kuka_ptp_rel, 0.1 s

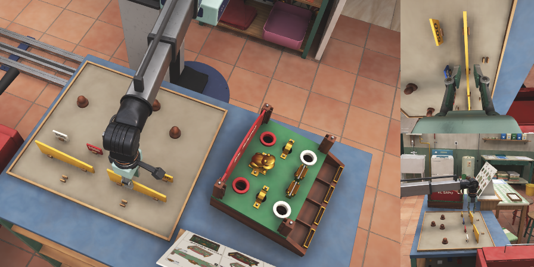R joints 83 94 188 188 0 -94 -82, 153 -826 88, 0 0 -100, -1 -100 0, 28. Torso joints 628. Base. Camera 468 -1203 1147, -16 48 -86, 93 37 4

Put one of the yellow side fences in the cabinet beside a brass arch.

PTP_REL {A1 -0.03, A2 -0.56, A3 -0.3, A4 -0.3, A5 -0.01, A6 0.57, A7 0.03}
